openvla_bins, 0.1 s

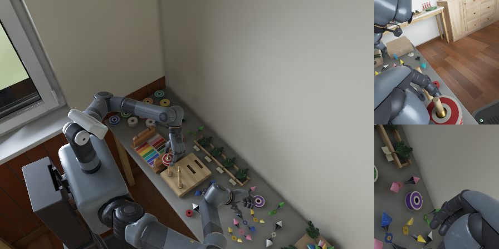R 245 369 1406, 36 81 46, 67 -57 47, 31, tips 17 23 124, 26 70 125, 6 71 125, -15 70 121. L -81 164 1530, -31 72 62, -49 -68 55, 35, tips 17 -10 124, 26 -78 125, 6 -45 63, -14 -43 56. Camera 1479, -1 -62 -78

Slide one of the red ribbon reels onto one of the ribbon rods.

128 128 128 128 128 128 84 128 128 128 128 128 128 128 128 128 128 128 128 128 137 139 128 128 128 53 128 128 128 128 128 128 128 128 128 128 128 128
